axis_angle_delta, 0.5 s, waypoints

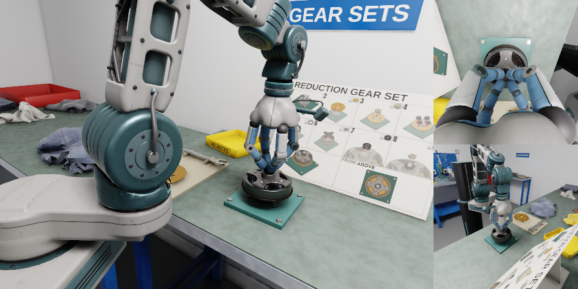R 348 -368 111, 0 0 -100, -36 93 0, 14, tips 0 -17 157, 16 0 157, 0 16 156, -15 0 157. Base. Camera -241 -349 371, 92 17 -36, 20 -98 4

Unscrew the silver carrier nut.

position: 0.0 0.0 0.1; rotation: 0.00 0.00 -1.00 18.1; gripper: 2.4; thumb: 0.0 -0.4 0.0; index: 0.4 0.0 0.0; middle: 0.0 0.4 0.0; ring: -0.4 0.0 0.0
base: 0.0 0.0 0.0
